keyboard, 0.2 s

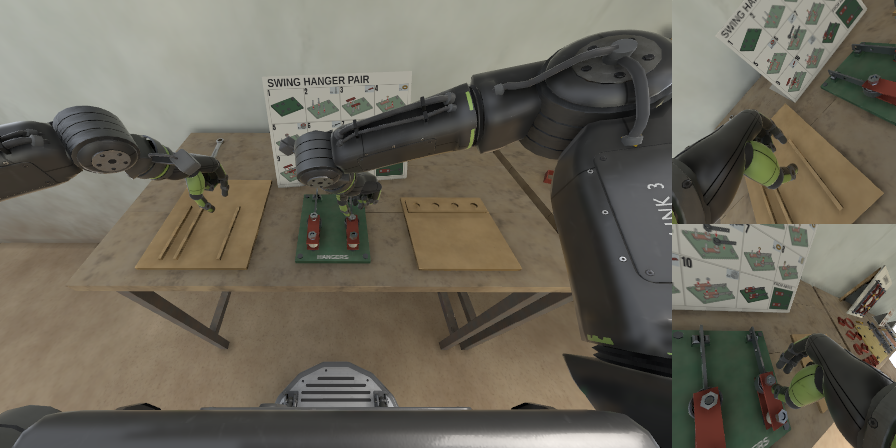R 41 382 373, 3 100 2, 68 -4 73, 23, tips 14 28 124, 23 65 125, 6 65 125, -10 41 64, -21 39 58. L -265 350 366, 0 100 0, -26 0 -97, 22, tips 15 -21 124, 15 -72 125, 7 -44 74, -10 -40 66, -21 -39 59. Base. Head 0 50. Camera 463, 0 77 64, 100 0 0

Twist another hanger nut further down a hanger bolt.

R> r1 s4 q14 ring 0 0 1 L> x1
